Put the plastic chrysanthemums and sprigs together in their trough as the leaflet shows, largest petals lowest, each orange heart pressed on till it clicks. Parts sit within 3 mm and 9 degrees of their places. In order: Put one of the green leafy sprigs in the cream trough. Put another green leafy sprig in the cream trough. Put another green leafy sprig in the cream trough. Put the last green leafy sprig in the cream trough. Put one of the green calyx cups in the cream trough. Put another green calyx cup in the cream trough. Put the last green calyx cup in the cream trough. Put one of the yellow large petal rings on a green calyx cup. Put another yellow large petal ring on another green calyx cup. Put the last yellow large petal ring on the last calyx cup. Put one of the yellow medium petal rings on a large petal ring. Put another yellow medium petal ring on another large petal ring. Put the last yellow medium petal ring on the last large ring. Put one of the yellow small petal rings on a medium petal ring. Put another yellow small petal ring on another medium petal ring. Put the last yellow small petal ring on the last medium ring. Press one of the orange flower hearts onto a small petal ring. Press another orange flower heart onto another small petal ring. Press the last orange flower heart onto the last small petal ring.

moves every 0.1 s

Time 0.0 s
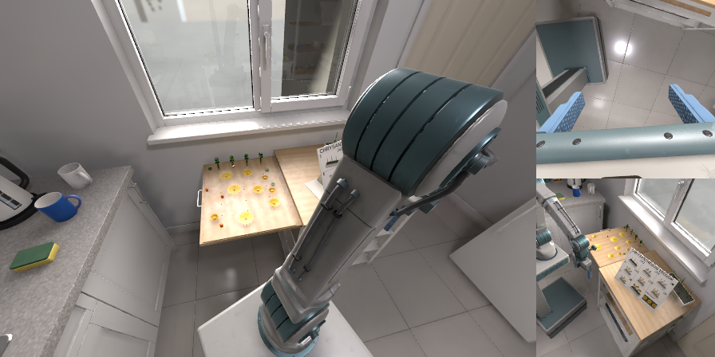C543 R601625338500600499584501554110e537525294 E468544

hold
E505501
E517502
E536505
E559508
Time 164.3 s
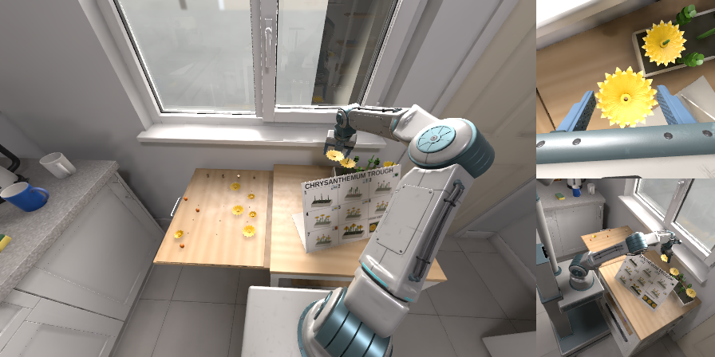C545 R581638425509596528594501467080e587557324 E503546

R565484511500513499500e513514503
R565485511501512499500e512516506
R565487511501512499500e511521510
R562492511500512500500
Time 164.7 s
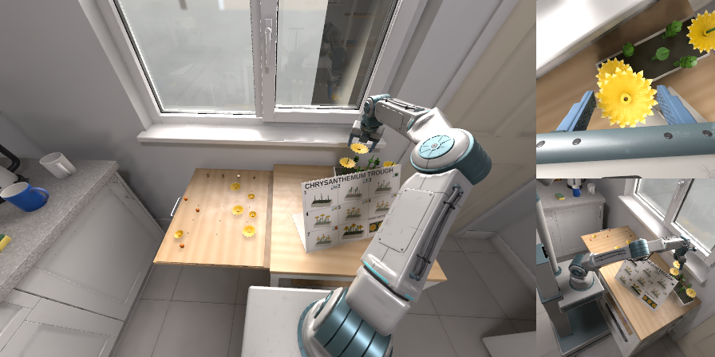C545 R609632430514596526587501450080e593564327 E503546

R557498510500511500500
R542510508500508499500
R527520504501505499500
R512523503501503499500
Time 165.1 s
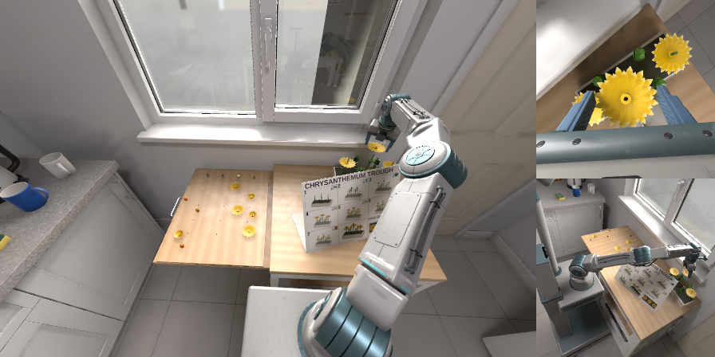C545 R627636433517596524580501440080e595575333 E503546

R505519501
R500512500
hold
hold
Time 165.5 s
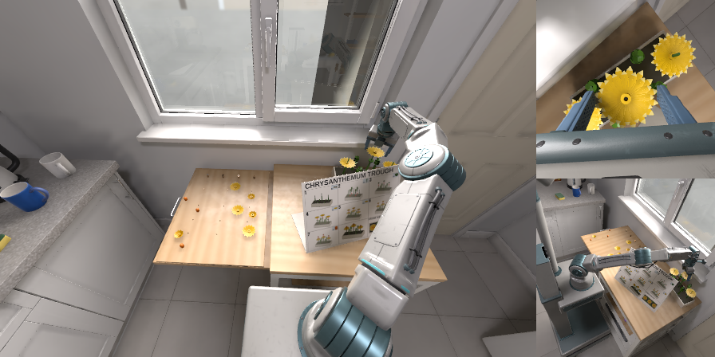C545 R628641433518595524579500439080e596577333 E503546

hold
hold
R500502501
R500504501
R500506502
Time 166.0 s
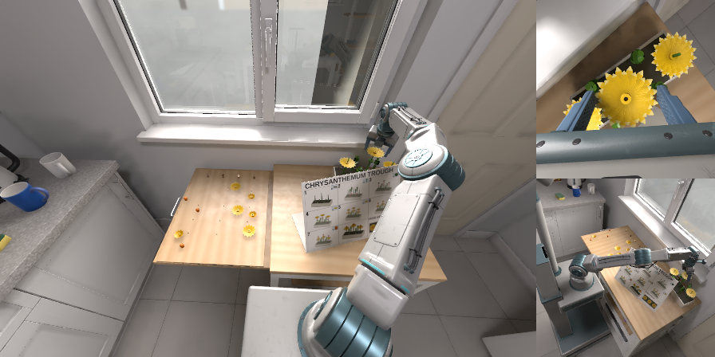C545 R628641433518595524579500439080e596578334 E503546

R501505502
R501504502
R501503501
R501502500
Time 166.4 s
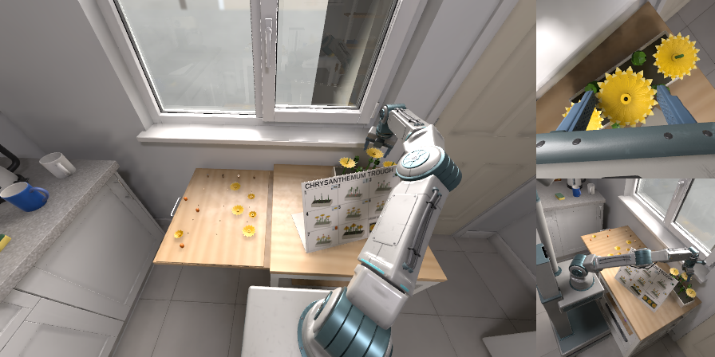C545 R629644434518595524579500439080e596579335 E503546

R501501500
R501502500
R500504500
R500506500
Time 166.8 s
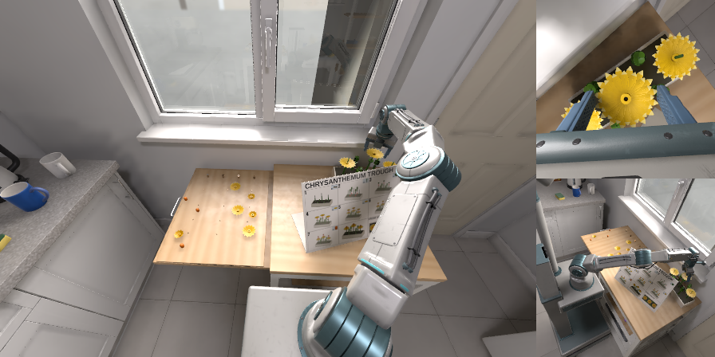C545 R629644434518595524579500439080e596579335 E503546

R500507500
R500506500
R500506500
R500506500
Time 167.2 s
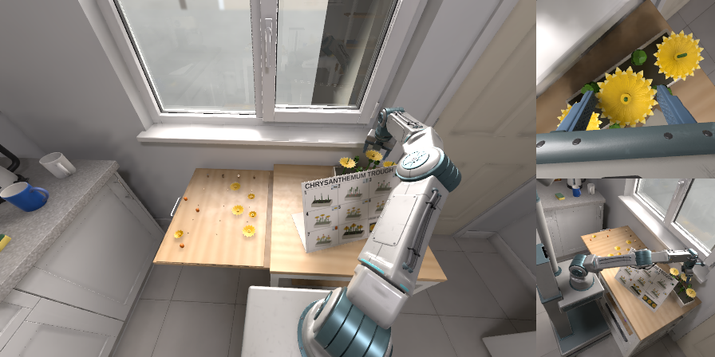C545 R629647434518595524579500439080e596580335 E503546

R500506500
R500506500
R500505500
R500505500
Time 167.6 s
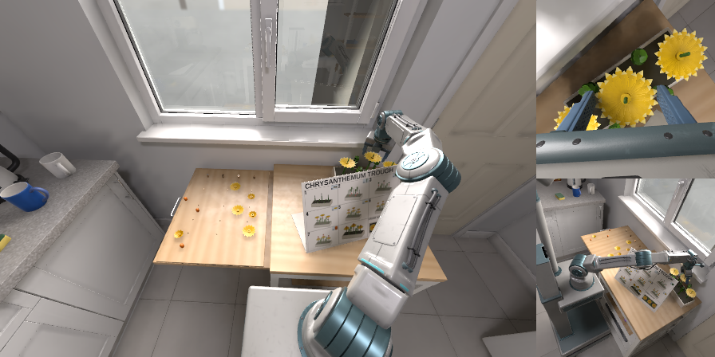C545 R629650434518595524579500439080e597581335 E503546

R500505500
R500506500
R500506500
R500505500500500500511
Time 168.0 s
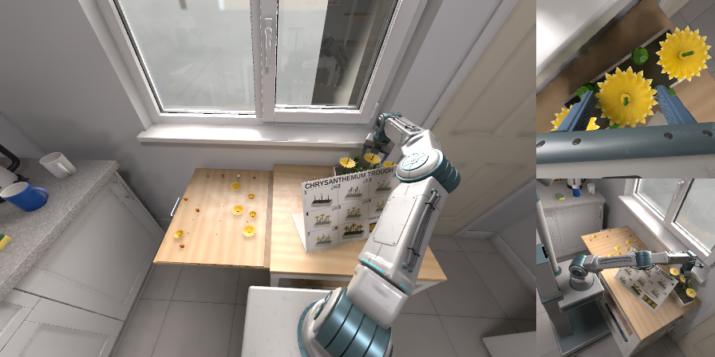C545 R629652434518595524579500439080e597581335 E503546

hold
hold
hold
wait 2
R499491500
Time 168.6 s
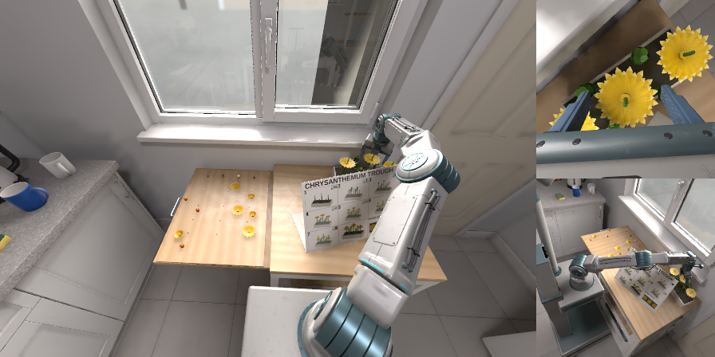C545 R629653434518595524579500439091e597582335 E503546

R499480500e500496499
R498467500500499500500
R496462498
R484466495499496500500
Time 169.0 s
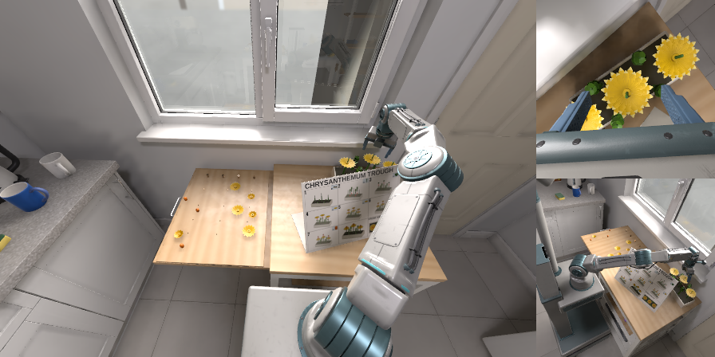C545 R628641434518595524580500439091e596578334 E503546

R470476491499493501489
R455488486498489501500
R443496481498487501500e496467478
R436503479498485501500e495471480
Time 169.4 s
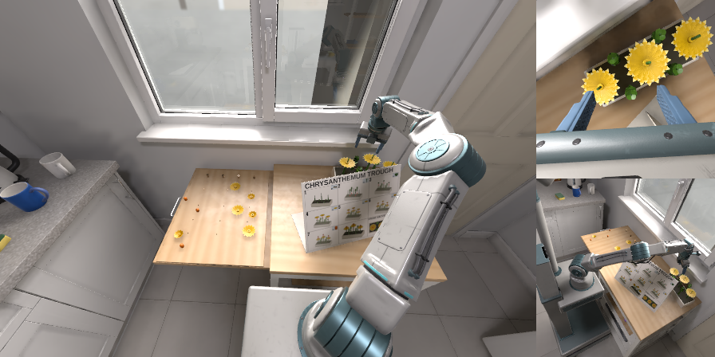C545 R610634428514596524587500452080e594565327 E503546

R436506480498485501500e493476484
R436508481497485501500
R436508481497485501500
R435508482497484502500
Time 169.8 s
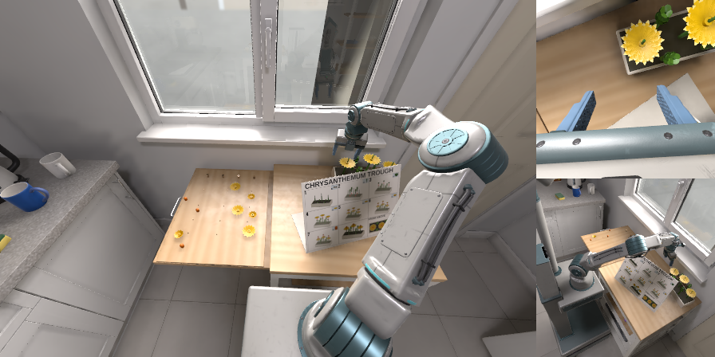C545 R583637420508597524596499472080e589556321 E503546

R436509482497484501500e489491499
R436510483497485501500e488494502
R436510483498485501500e486495505
R436510484498485501500e484497508
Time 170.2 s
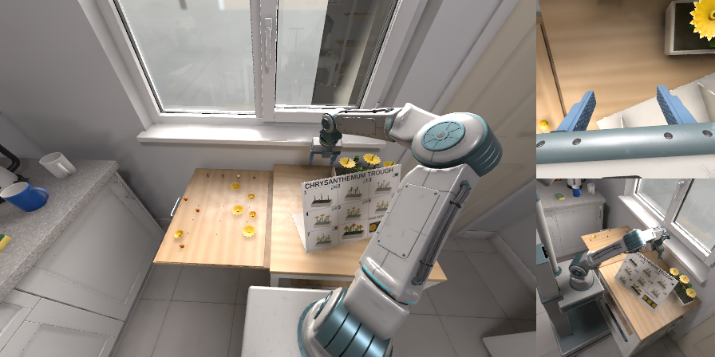C545 R560640413502598522600500491080e583552322 E503546

R437511485497485500500e483500512
R436512486497485500500e481502515
R436514486497485500500e479504517
R437516486498485500500e478507519
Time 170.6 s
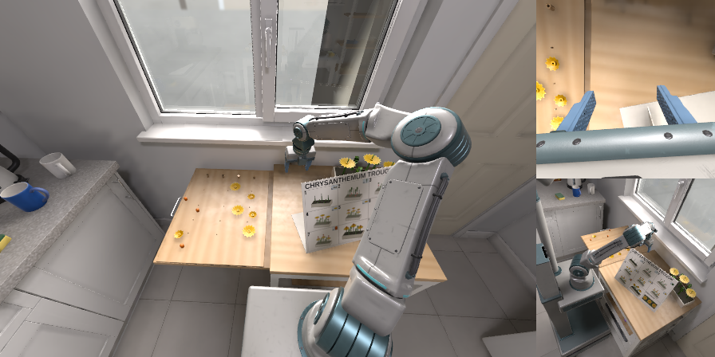C545 R530646406497598518599500516080e575553328 E503546

R438518486498485500500e477510520
R439522486499485500500e475512521
R440525486499485500500e473515522
R442527487499485500500e471517523
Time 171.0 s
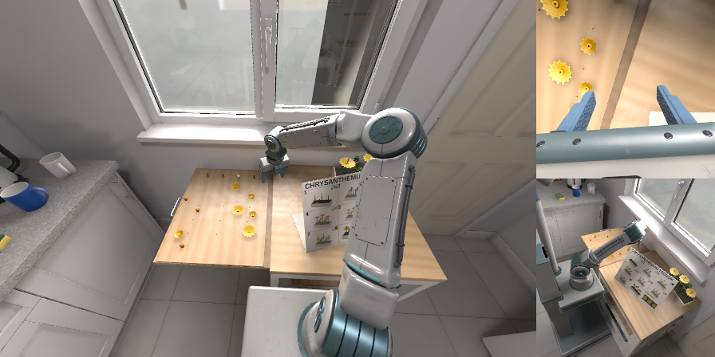C545 R504655400494599515593500537080e565558337 E503546

R443529487500485500500e469520523
R443531488500485500500
R444532488500486500500
R447535489500487500500
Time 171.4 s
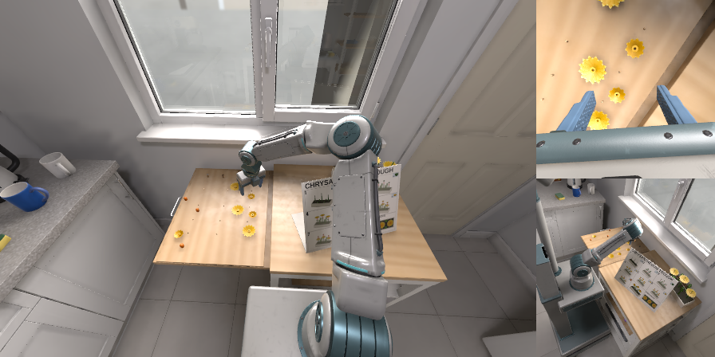C545 R483666395492599513584500554080e550567346 E503546

R452538490500488501500
R464538493500491501500e473530516
R477536496500494500500e481528513
R490530498
